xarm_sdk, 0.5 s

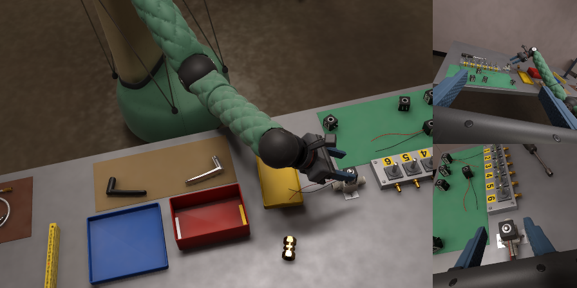R 951 -635 107, 62 46 -63, 59 -81 0, 57. L 858 93 302, 29 -95 -7, -95 -30 12, 110. Camera 1074 -1352 1185, -33 50 -80, 90 42 -11
right.set_servo_cartesian([951.3, -634.7, 107.2, -179.8, -50.7, 36.0])
right.set_gripper_position(440)
left.set_servo_cartesian([858.0, 93.1, 302.1, 119.7, -81.8, -12.4])
left.set_gripper_position(850)

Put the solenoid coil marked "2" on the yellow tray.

right.set_servo_cartesian([964.5, -624.3, 75.8, -179.9, -50.8, 36.0])
left.set_servo_cartesian([857.8, 92.9, 302.1, 119.5, -81.9, -12.2])
